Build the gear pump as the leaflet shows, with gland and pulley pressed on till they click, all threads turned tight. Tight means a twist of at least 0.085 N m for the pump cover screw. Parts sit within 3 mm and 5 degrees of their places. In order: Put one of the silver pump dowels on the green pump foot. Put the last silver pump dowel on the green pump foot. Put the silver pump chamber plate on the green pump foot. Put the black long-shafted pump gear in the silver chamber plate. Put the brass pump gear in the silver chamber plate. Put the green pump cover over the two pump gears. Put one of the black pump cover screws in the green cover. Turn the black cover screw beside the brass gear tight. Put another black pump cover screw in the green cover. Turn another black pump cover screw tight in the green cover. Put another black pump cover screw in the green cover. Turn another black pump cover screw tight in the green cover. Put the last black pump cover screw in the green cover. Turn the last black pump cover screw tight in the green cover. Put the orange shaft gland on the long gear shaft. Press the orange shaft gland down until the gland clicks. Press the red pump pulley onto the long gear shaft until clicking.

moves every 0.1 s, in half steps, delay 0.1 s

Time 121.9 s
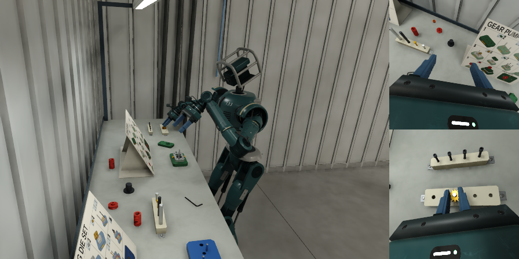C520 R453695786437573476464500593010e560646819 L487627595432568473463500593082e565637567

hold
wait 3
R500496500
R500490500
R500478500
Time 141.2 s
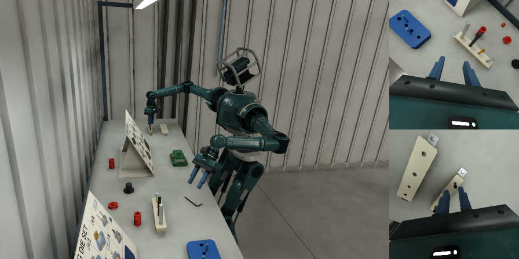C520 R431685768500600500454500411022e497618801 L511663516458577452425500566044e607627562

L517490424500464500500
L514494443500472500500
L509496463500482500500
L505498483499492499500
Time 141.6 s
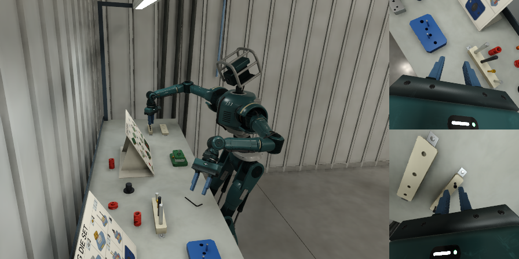C520 R431685768500600500454500411022e497618801 L514662504468577445413499550044e601628561

hold
hold
L500500500
R499502499
R499510499500498500500
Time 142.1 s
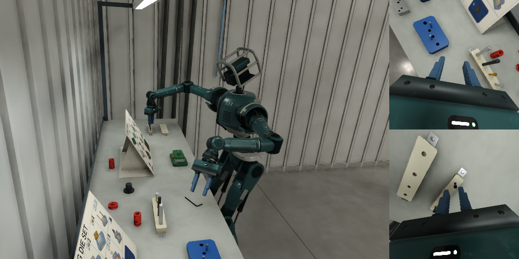C520 R431685767500600500454500411022e497618801 L514662503469577444413500549044e600628561

R497518497
R497530497
R497536497500498500500
R499530499
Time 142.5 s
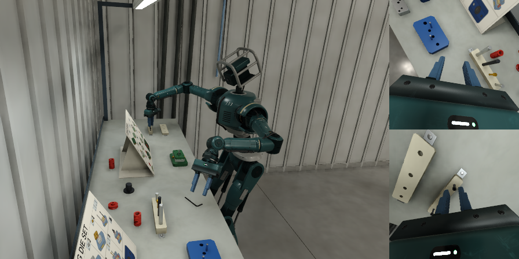C520 R430691767500600500455500411022e496619800 L514662503469577444413500549044e600628561

R500518500
R500510500
R500504500
hold
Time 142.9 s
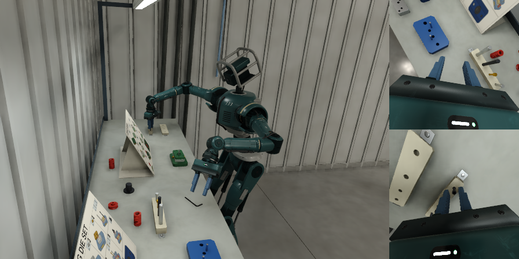C520 R430693767500600500456500410022e496620799 L514662503469577444413500549044e600628561

R500498500500500500478
hold
hold
hold
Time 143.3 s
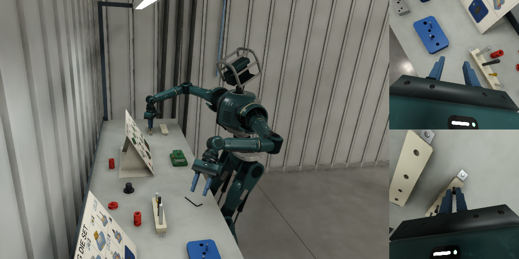C520 R430693767500600500456500410009e496620799 L514662503469577444413500549044e600628561

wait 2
R500492500
R500482500
R500468500
R501458496500498500500
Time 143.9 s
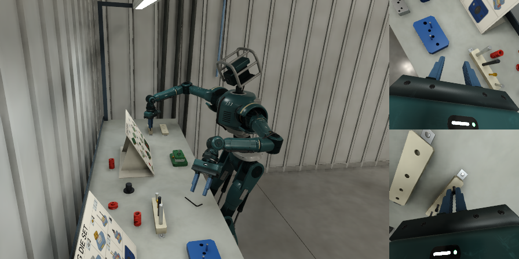C520 R430691767500600500456500410009e496619800 L514662503469577444413500549044e600628561

R510450477500486500500
R523450456500474500500
R533458436500466500500
R538470424501464499500e492484490
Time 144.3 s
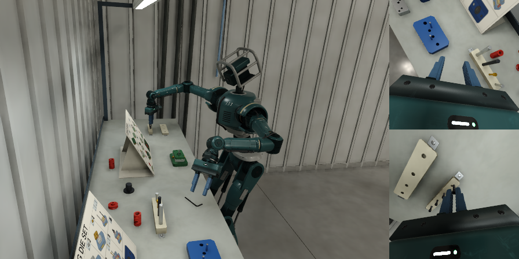C520 R433681761499600500467500406009e497617800 L514662503469577444413500549044e600628561

R542478417501462499500e488480484
R542482414499462499500
R544484416499464499500
R544484416499464499500
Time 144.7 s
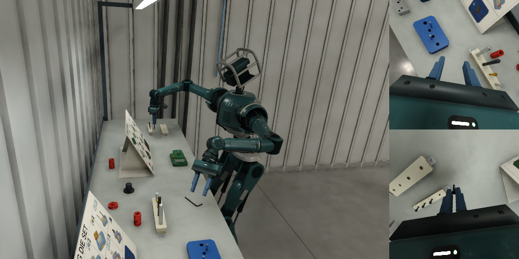C520 R442676743500600500494500400009e494614796 L514662503469577444413500549044e600628561

R542488417500464500500
R541488416500462500500
R544490416499462499500
R544492416499464499500e471482455
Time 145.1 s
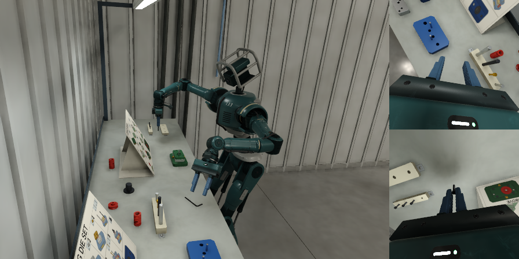C520 R451673726500600500521501402009e488611789 L514662503469577444413500549044e600628561

R544492416500464500500e470478449
R542492414500462500500e470480444
R544496416499462499500e471488439
R542496417499462499500e474488439
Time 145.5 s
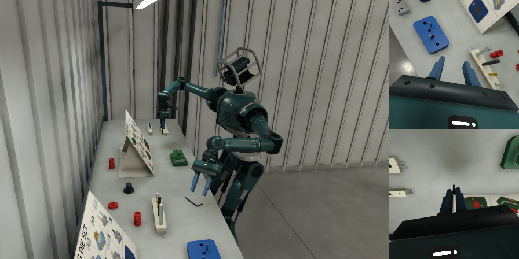C520 R460672708500600500546500411009e482607777 L514662503469577444413500549044e600628561

R542498417500464500500
R542498414500464500500
R542500414500464500500
R542502417497462500500
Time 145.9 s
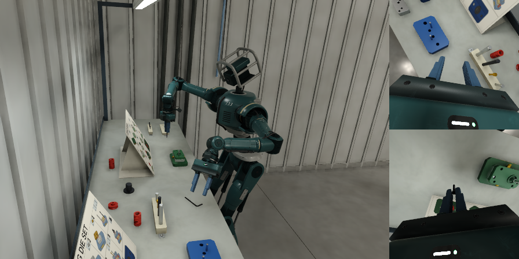C520 R469671690500600501568500427009e477606762 L514662503469577444413500549044e600628561

R542504417497462500500e487498421
R542506417500464500500e491496417
R540514420500466500500e494504420
R536520430500468500500e498510428
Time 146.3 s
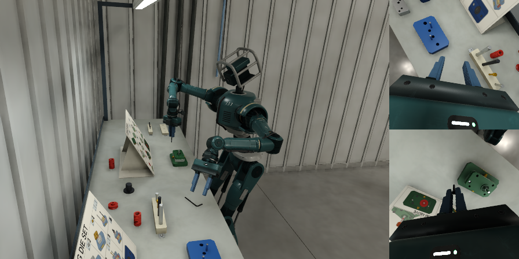C520 R478672673500600501585500448009e475606745 L514662503469577444413500549044e600628561

R523524453499476499500
R510522477497484500500
R503514494
R501504499
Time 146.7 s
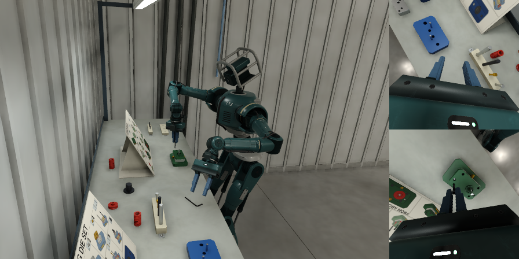C520 R482677664500600500592500462009e475608738 L514662503469577444413500549044e600628561

hold
hold
R499502501500492500500
R497506500500486500500
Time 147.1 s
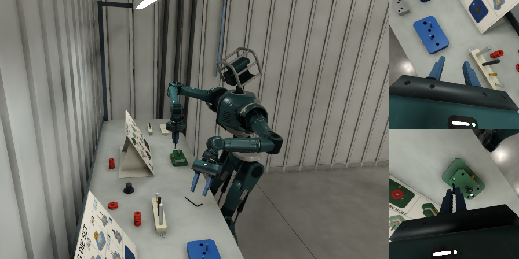C520 R482677664500600499593500462009e475608738 L514662503469577444413500549044e600628561

R496508499500480500500
R497510497501474501500
R496510499501472501500
R496510499500476500500
